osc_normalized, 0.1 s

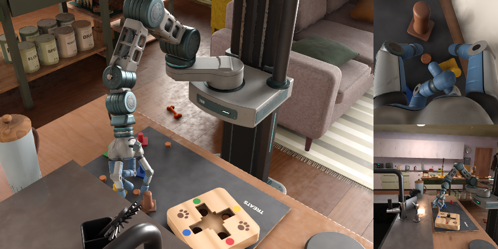R 621 52 807, 37 41 -83, 47 -86 -21, 21, tips 0 -47 158, 48 0 158, 0 -7 143, 23 0 98. Camera 1205 759 1712, -62 -51 -59, -64 77 0

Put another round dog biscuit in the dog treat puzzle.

[0.000, 0.001, -0.002, 0.000, 0.000, 0.000, 0.74, 0.000, 0.000, 0.000, 0.000, 0.000, 0.000, 0.000, 0.000, 0.000, 0.000, 0.000, 0.000]
